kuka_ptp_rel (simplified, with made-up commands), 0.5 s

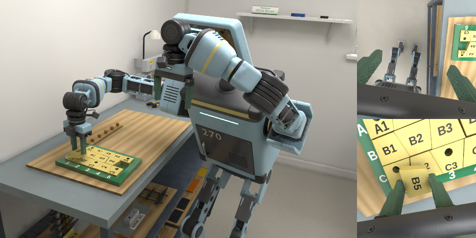R joints -42 111 71 96 -84 87 20, 499 -448 929, 0 0 -100, -10 99 0, 41. L joints 150 1 -73 69 -65 115 -102, 430 -35 1226, 1 0 -100, 0 -100 0, 110. Torso joints 380. Base. Camera 1132 492 1513, -76 -54 -37, -60 80 6

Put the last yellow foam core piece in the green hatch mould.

R: PTP_REL {A1 0.06, A2 -0.43, A3 1.55, A4 14.98, A5 -0.16, A6 0.26, A7 -27.57}
R: GRIP(39.6)
L: PTP_REL {A1 0.12, A2 -0.05, A3 0.04, A4 -0.11, A5 0.02, A6 0.08, A7 -0.02}
